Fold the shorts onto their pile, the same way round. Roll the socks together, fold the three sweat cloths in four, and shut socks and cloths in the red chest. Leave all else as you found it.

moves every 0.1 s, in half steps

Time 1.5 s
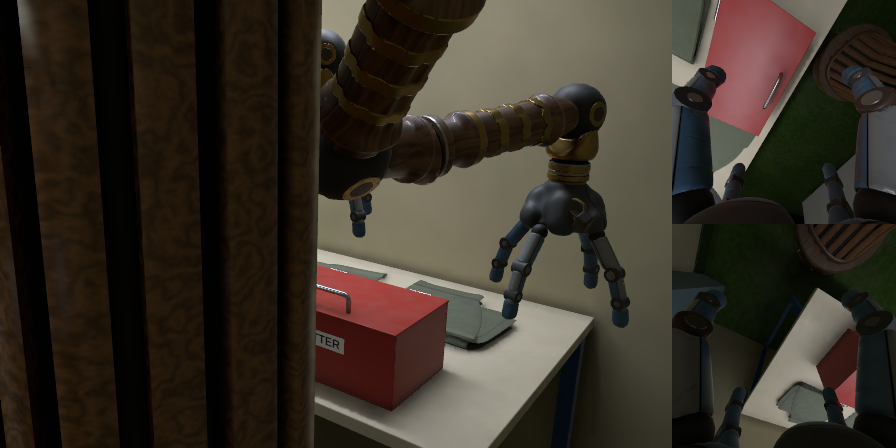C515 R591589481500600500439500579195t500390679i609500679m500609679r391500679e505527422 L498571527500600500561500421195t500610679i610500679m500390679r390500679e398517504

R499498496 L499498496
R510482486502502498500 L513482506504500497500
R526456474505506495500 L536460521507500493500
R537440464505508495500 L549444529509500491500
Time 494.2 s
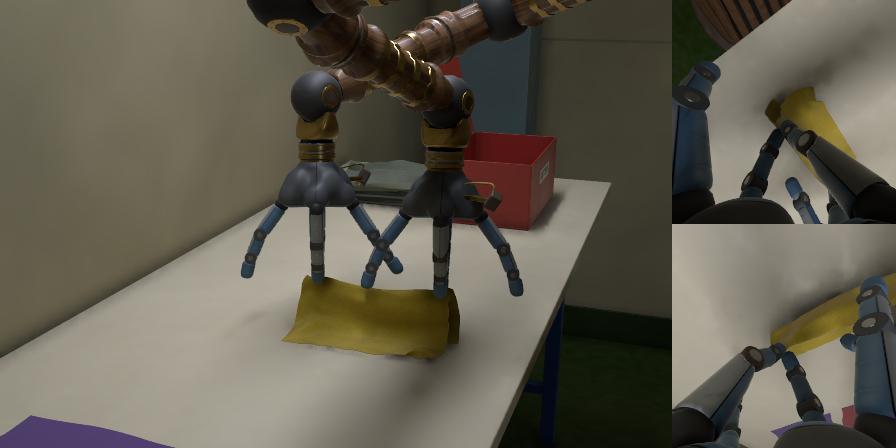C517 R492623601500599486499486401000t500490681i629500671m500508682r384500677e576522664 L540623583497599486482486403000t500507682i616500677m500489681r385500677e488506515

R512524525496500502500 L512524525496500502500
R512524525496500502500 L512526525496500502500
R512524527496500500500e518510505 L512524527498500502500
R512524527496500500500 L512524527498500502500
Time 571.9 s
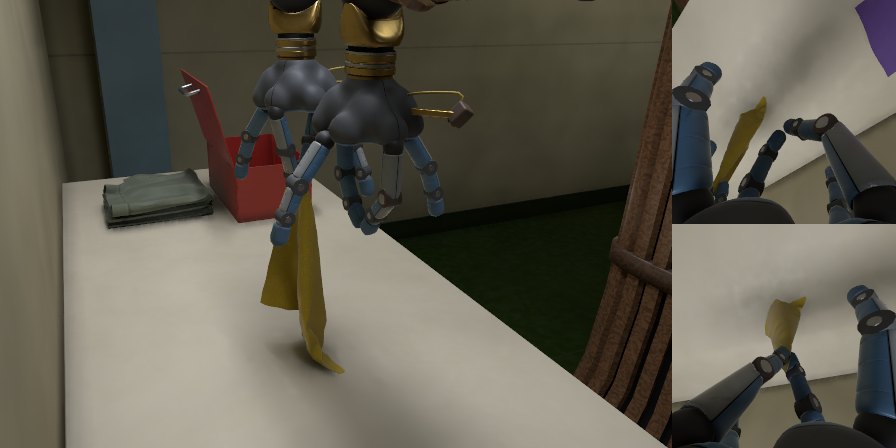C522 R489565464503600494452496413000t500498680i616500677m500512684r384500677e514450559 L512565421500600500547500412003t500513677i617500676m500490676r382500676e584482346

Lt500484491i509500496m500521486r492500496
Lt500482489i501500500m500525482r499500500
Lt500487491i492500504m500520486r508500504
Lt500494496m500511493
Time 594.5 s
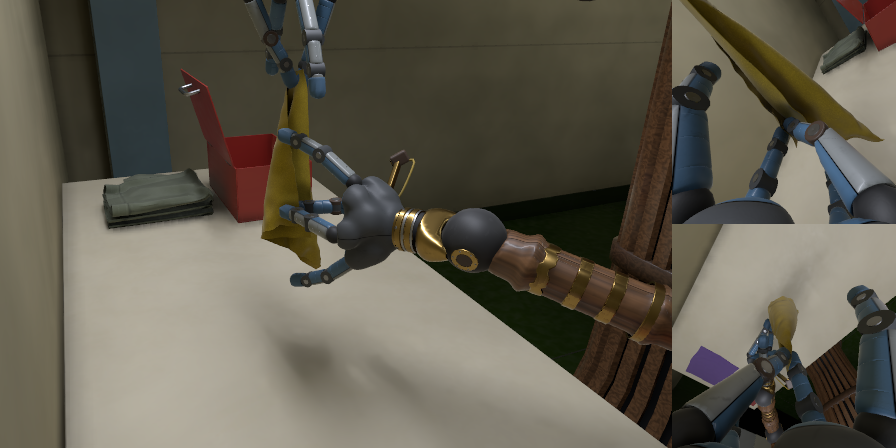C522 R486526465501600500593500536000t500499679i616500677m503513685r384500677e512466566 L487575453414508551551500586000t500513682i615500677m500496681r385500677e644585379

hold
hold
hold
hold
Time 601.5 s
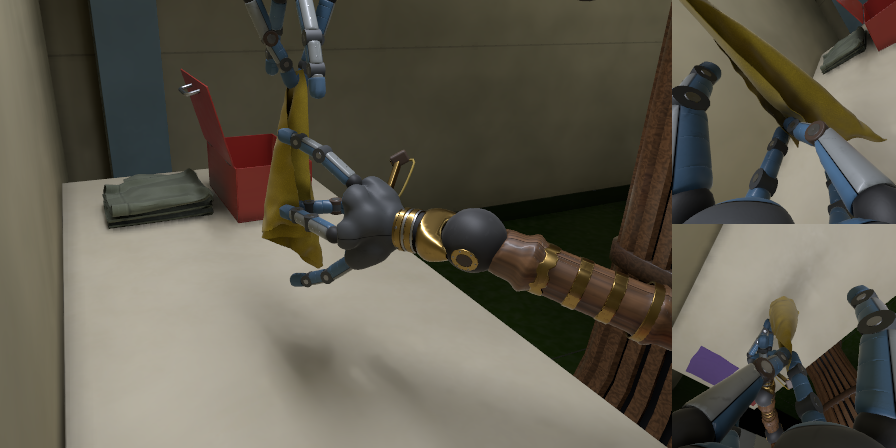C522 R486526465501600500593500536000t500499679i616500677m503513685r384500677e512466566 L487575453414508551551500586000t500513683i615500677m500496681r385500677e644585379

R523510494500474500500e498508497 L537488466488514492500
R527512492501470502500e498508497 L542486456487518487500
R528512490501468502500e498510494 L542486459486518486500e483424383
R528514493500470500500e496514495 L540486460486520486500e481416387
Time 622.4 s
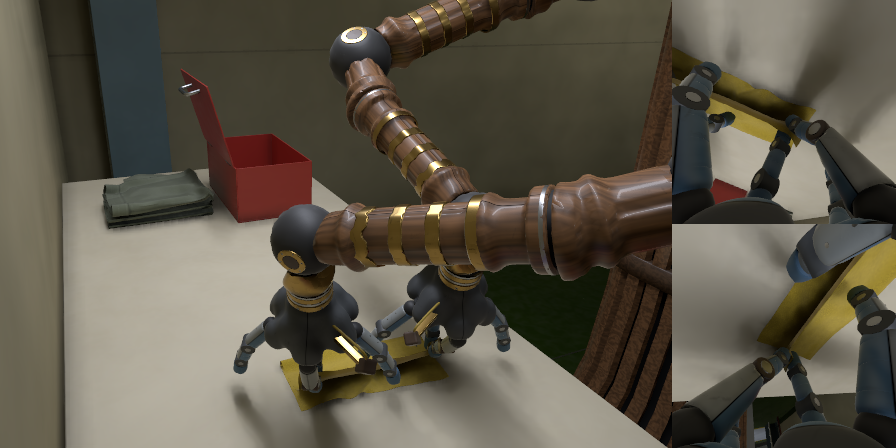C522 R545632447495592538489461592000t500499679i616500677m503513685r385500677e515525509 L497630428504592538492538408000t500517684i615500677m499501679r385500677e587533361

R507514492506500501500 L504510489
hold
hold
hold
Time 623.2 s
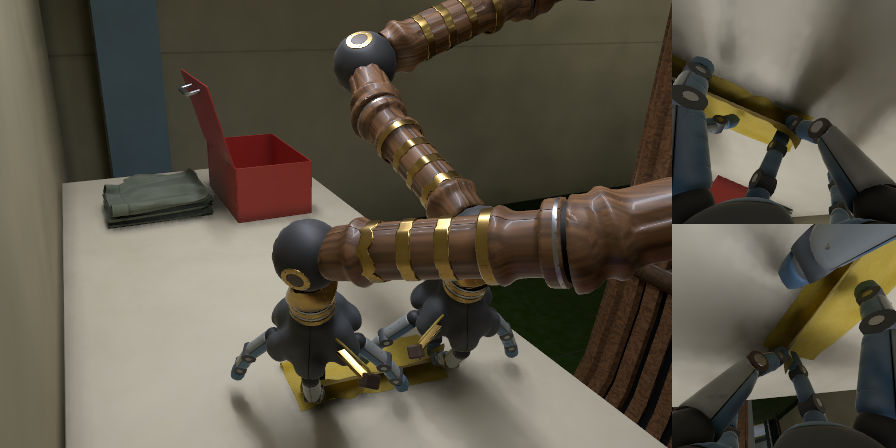C522 R546633444495591541489459591000t500495678i627500672m503512683r373500671e516526504 L498631425503591540492541409000t500516682i626500672m499498679r374500672e588533360

R507492487t500477500i516500489m497521498r482500487 L506490485500500500500t500512497i518500487m502473501r484500489e503498495
R508490484t500487500i513500490m499515499r489500491 L509490483t500508499i513500490m501480501r489500491e508498491
R509490480t500496500i508500493m500506499 L511490478t500503500m500492501r493500494e507498489
R511490476t500501500m500498499r498500498 L510488477m500500499e507496489
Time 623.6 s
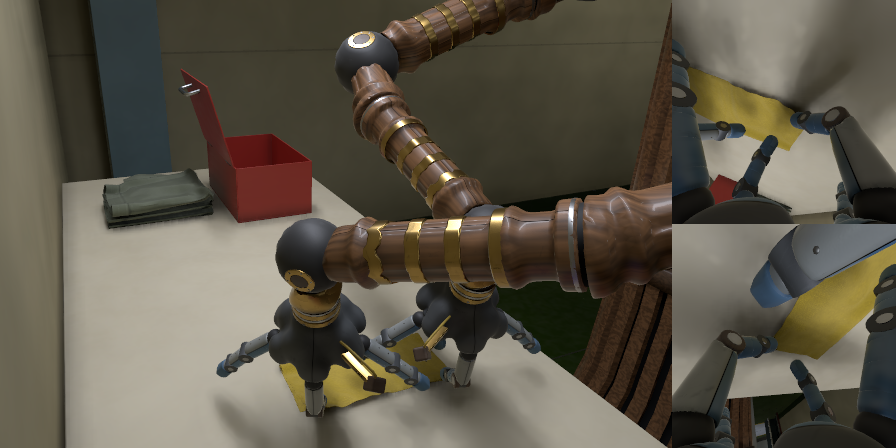C522 R548631440495591541489459591034t500474678i644500660m500527679r355500658e517525501 L500629421503591540493540409033t500526679i646500658m500473679r356500659e591533356

R512484473 L511482476t500499500m500502500e510496487
R510478474t500501500 L513478474e510492484
R508484484 L509486485e505496493
L505494496e497498502
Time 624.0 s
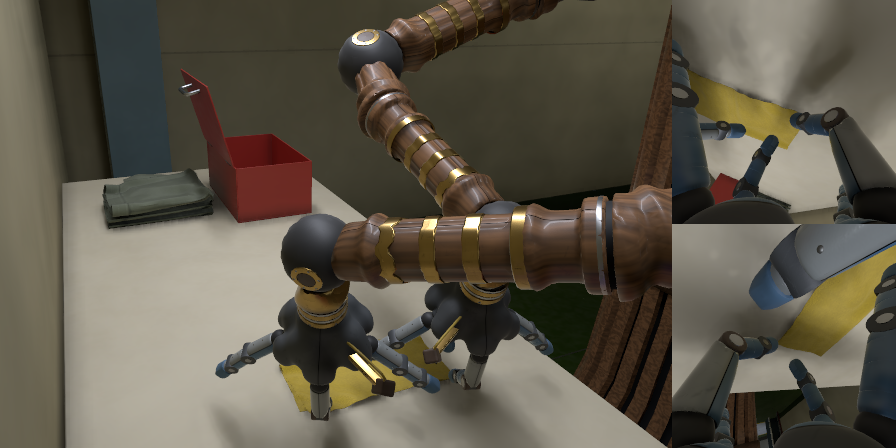C522 R550628435495591541489459591030t500475679i644500659m500525679r354500657e518524496 L501626416503591540492541409030t500525679i646500657m500475679r354500658e593531352

hold
hold
hold
hold
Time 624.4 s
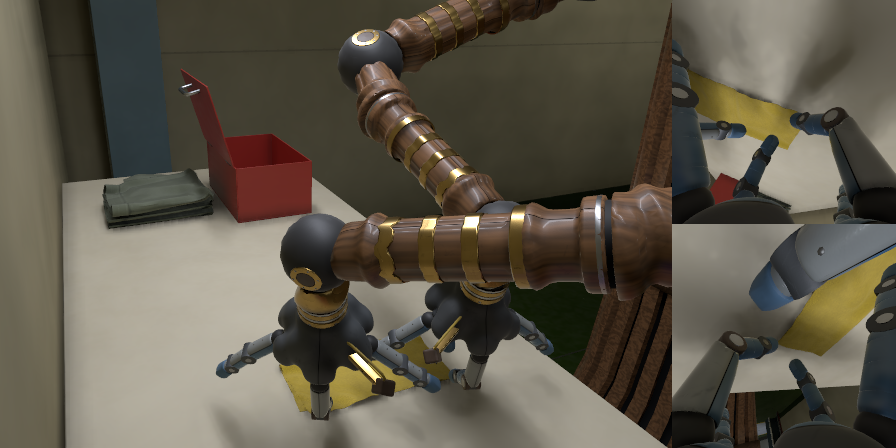C522 R550628435495591541489459591030t500475679i644500659m500525679r354500657e518524496 L501626416503591540492541409030t500525679i646500657m500475679r354500658e593531352

L500500503
hold
hold
hold
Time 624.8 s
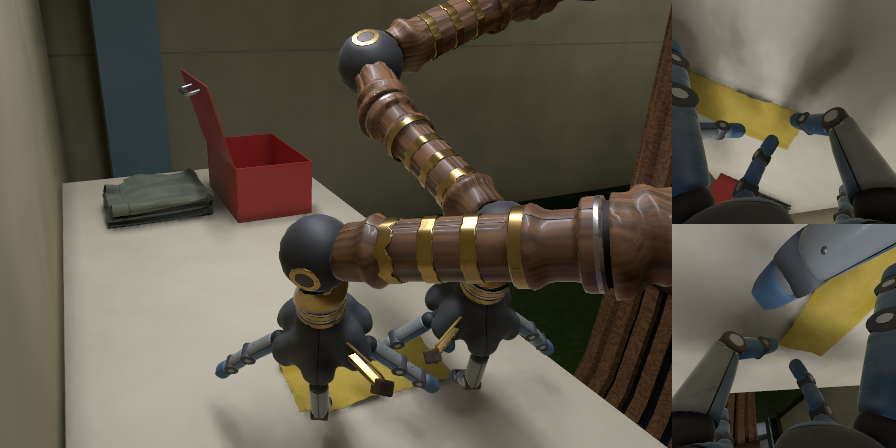C522 R550628435495591541489459591030t500475679i644500659m500525679r354500657e518524496 L501626416504591540492541409030t500525679i646500657m500475679r354500658e593531353

R507474502492500499500 L501474492491500502500
R512452503482500497500 L501452482481500502500
R512444503478500497500e476472550 L498442478478500502500
R514446504478500497500 L499444480478500502500
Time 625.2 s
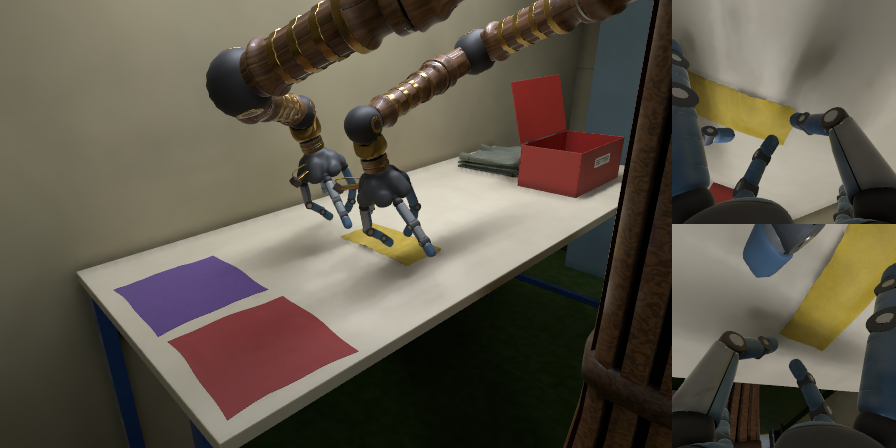C522 R533611514526596512588472539030t500475679i644500659m500525679r354500657e588513570 L496609557528596506406529480030t500525679i646500657m500475679r354500658e462516451

R506446489490500519500 L479446496496500521500e488444518
R506446489492500518500 L478446494495500519500
R511444489494506513500 L479444491495498515500
R516442491496510510500 L478444487496496512500
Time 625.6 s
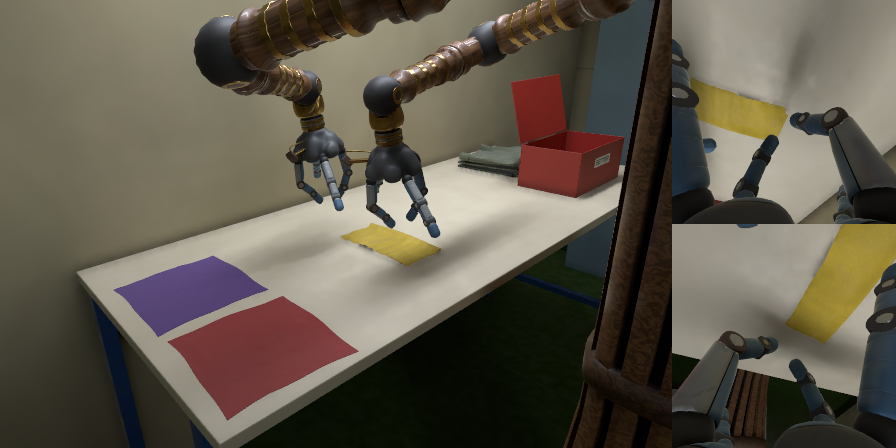C522 R534598512514599506592485537030t500475679i644500659m500525679r354500657e597509577 L490597555515599504404515478030t500525679i646500657m500475679r354500658e459505453

R517440493496512510500 L477442486496494512500e488454503
R519442494496512510500 L478442487496492510500
R521442494496512510500 L480442487496492510500
R519440493495512509500 L480444487496494510500
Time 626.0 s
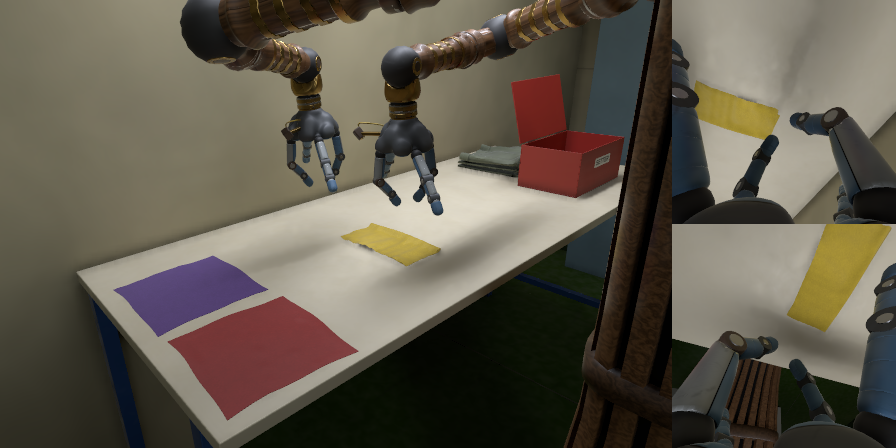C522 R538585511505600502596495529030t500475679i644500659m500525679r354500657e606505581 L485585552506600502404506472030t500525679i646500657m500475679r354500658e455495451

R519440493497512508500 L480444487496494510500
R517446495497512510500e529480514 L480448487497494510500e497460503
R511468496498508505500 L487466490
L499488496499500503500
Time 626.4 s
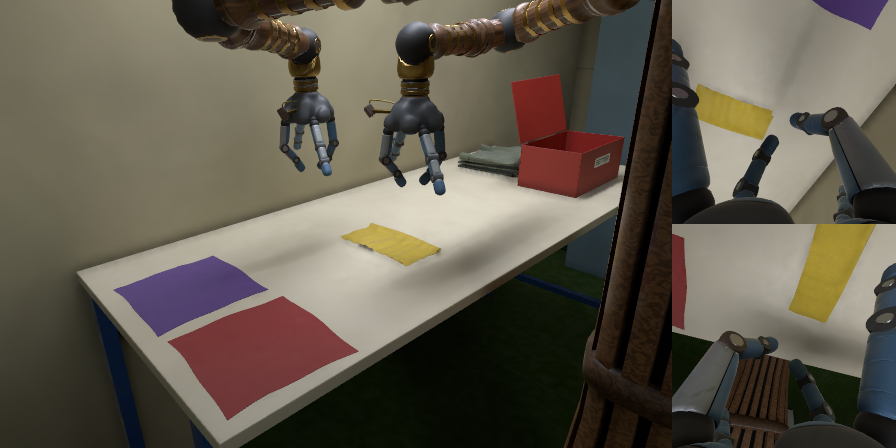C522 R540576510500600500598500522030t500475679i644500659m500525679r354500657e612501584 L481576550500600501405501469030t500525679i646500657m500475679r354500658e453487450

R501500497
hold
hold
hold
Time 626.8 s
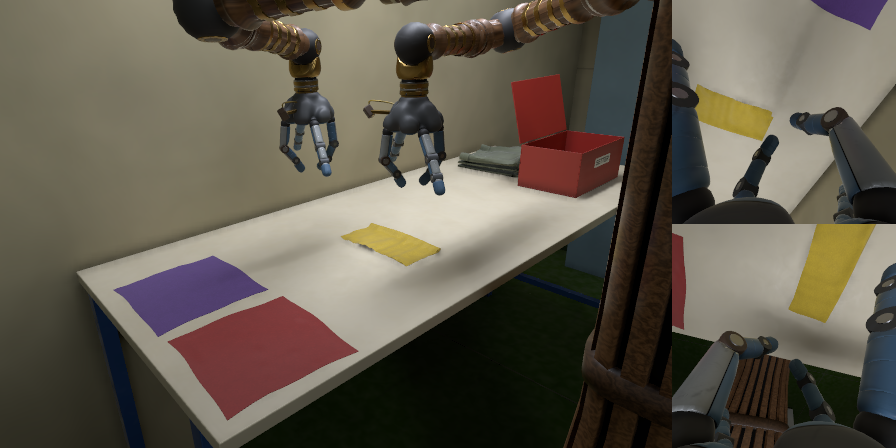C522 R540576510500600500598500522030t500475679i644500659m500525679r354500657e612502584 L481576550500600500405500469030t500525679i646500657m500475679r354500658e454487451

B500503500
B500513501
L499498496 B500525501
B500537502
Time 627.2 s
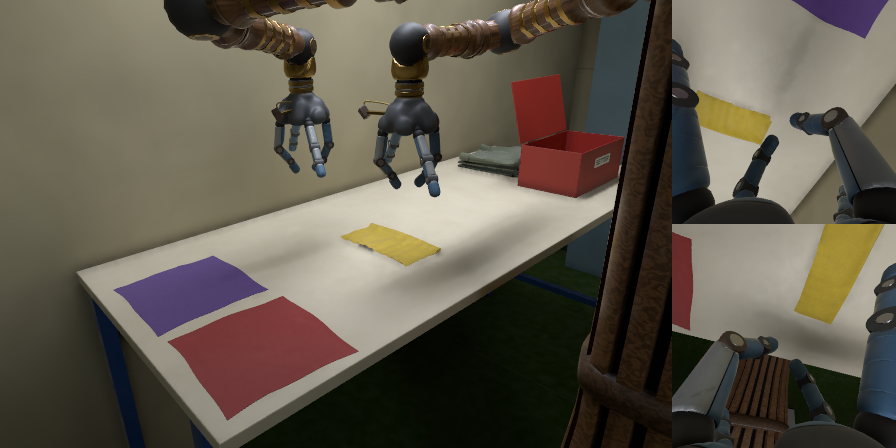C522 R535576505500600499597500522030t500475679i644500659m500525679r354500657e607502581 L476576546499600500405499469030t500525679i646500657m500475679r354500658e450487447

B499547503
R495498493 B499554503
B499557503
B499556503
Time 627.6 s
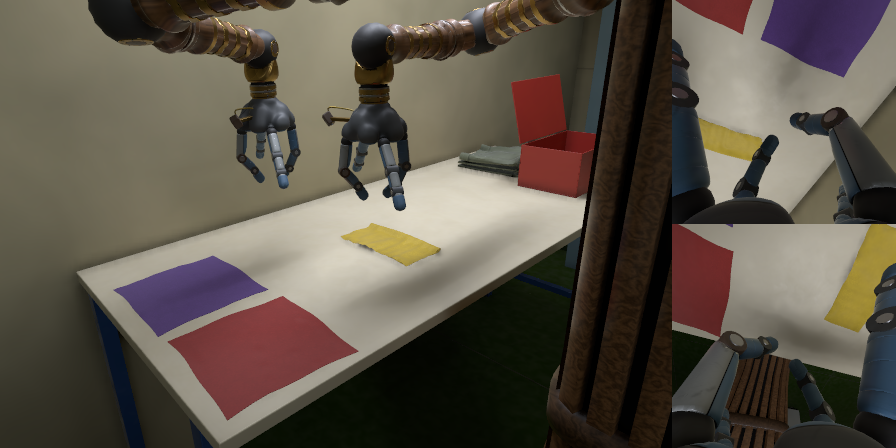C522 R516576487501600500597499523030t500475679i644500659m500525679r354500657e589502565 L456576527500600500405500468030t500525679i646500657m500475679r354500658e433487429

B499552503
B500545503
B500535502
B500524501
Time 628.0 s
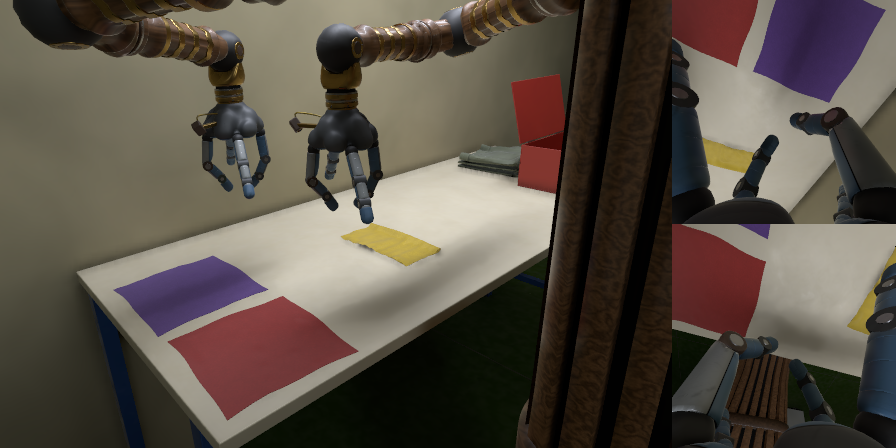C522 R501576474501600500597499524030t500475679i644500659m500525679r354500657e573501551 L441576513500600501405501468030t500525679i646500657m500475679r354500658e418487415

B500511501
hold
hold
hold
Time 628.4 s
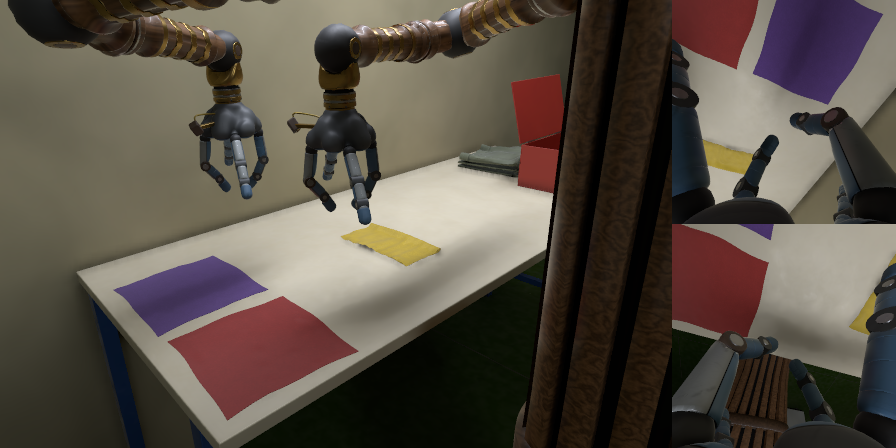C522 R501576474500600500597500524030t500475679i644500659m500525679r354500657e571501550 L441576513500600500405500468030t500525679i646500657m500475679r354500658e416487413

hold
hold
hold
hold
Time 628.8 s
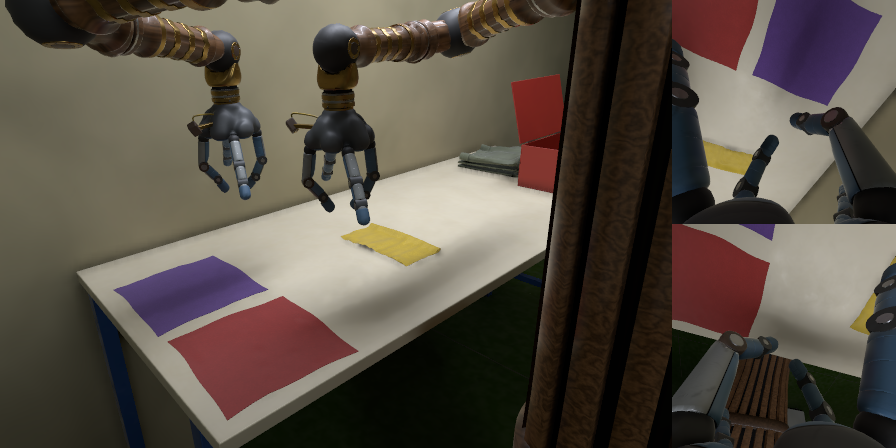C522 R501576473501600500597499524030t500475679i644500659m500525679r354500657e571501549 L440576512500600500405500467030t500525679i646500657m500475679r354500658e416487412

hold
hold
R501498491500516500500t500498500m500502500 L497496493t500501500m500498500
R498496484500530500500t500492500m500508500 L492496486t500507500m500493500
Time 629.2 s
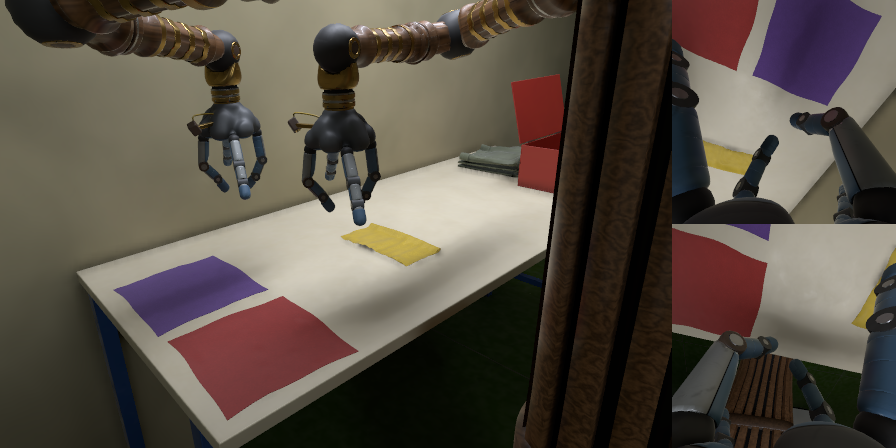C522 R501576472501600500599499516031t500474679i644500659m500525679r354500657e570502549 L440576512500600500405500468031t500526679i646500657m500475679r354500658e415487412

R496496480500536500500t500491500m500509500 L489496483t500509500m500491500
R496496480500536500500 L489496483500498500500t500507500
R497496482500536500500 L491494484
R498496484501536502500 L491494484
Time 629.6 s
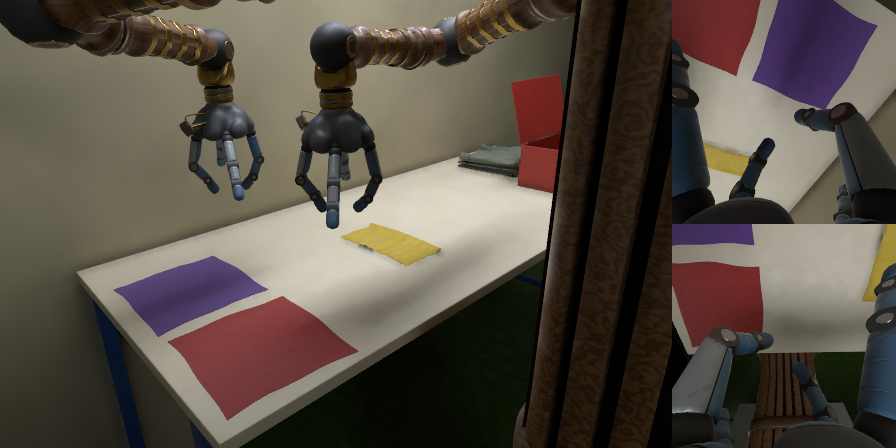C522 R500575469500600499599500488048t500466679i644500659m500533679r354500657e568506547 L438575509500600500406500467047t500534679i646500657m500467679r354500658e414486408

R500496483503536501500 L491496484
R499496481502534499500 L492496486
R497496482500534500500 L490496485
R497496482500536500500 L490496485
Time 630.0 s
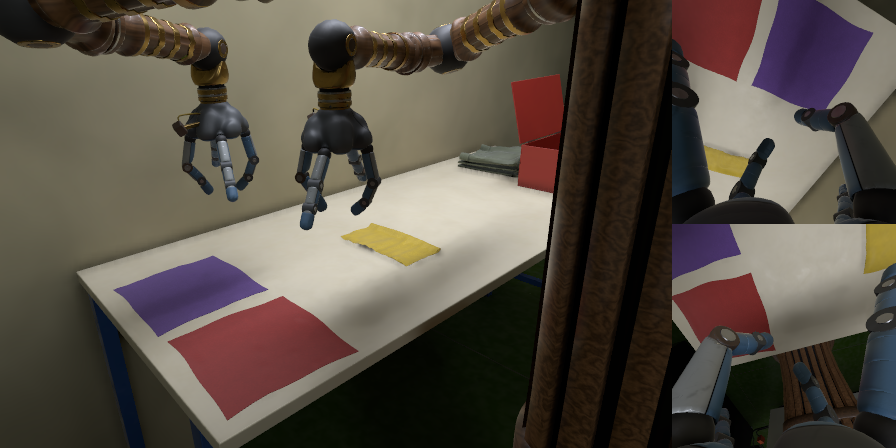C522 R499575465500600500592500461048t500466679i644500659m500534679r354500657e565510545 L435575505500600500406500467047t500534679i646500657m500466679r354500658e412486405

R499496481500536500500 L491496484500498500500e496496491
R499496481500534500500 L492494486
R500496483500534500500 L492494486
R497496482500536500500 L491496484
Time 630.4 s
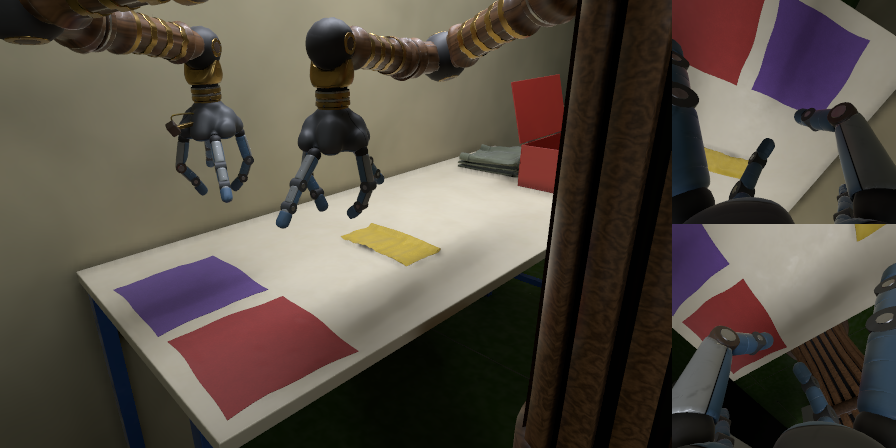C522 R498574461500600500578500437048t500466679i644500659m500534679r354500657e562514542 L433574502500600500406500466047t500534679i646500657m500466679r354500658e411485402

R496496480500536500500e483510490 L493496483
R495498476500534500500e476490494 L495498483498498501500
R492498475501534502500e470476495 L496498480
R493500477500534500500e475488491 L496498480500498500500
